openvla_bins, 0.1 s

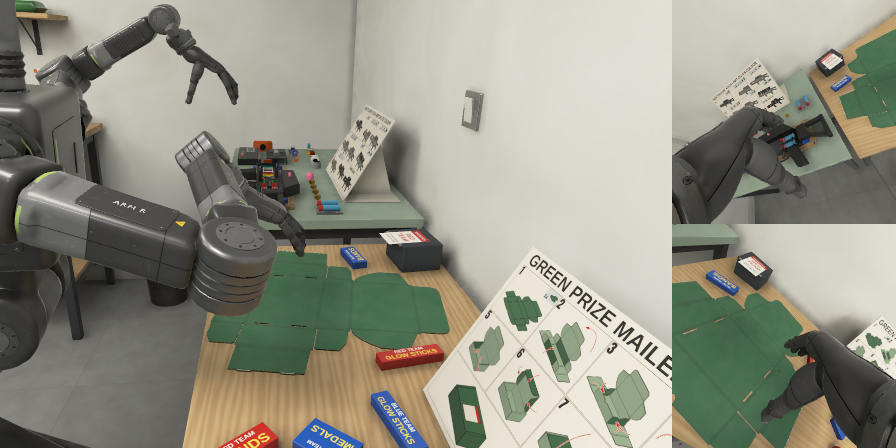R -133 51 936, -1 92 38, 97 -9 24, 96, tips 15 -12 123, 21 106 124, 4 106 125, -13 107 122, -28 104 102. L -335 -334 1285, -4 94 35, -96 6 -27, 96, tips 15 12 123, 21 -106 124, 4 -106 125, -13 -107 122, -28 -104 102. Base. Camera 1325, 4 -94 -35

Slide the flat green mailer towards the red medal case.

127 130 125 127 130 131 255 128 128 128 128 128 128 128 128 128 128 128 128 128 128 128 128 128 128 128 128 128 255 128 128 128 128 128 128 128 128 128 128 128 128 128 128 128 128 128 128
